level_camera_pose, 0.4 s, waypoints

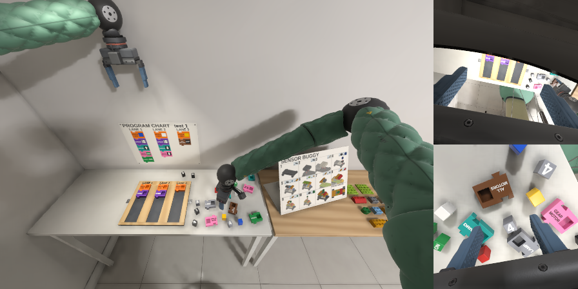R 43 689 390, -1 100 0, -43 0 -90, 70. L -346 180 606, 0 100 0, 100 0 0, 110. Camera 756, 0 63 77, 100 0 0
R511672348499600500457500410070 L413545402500600500600500500110

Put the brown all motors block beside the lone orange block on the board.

R521674345500600500469501405070 L413545401500600500600500500110
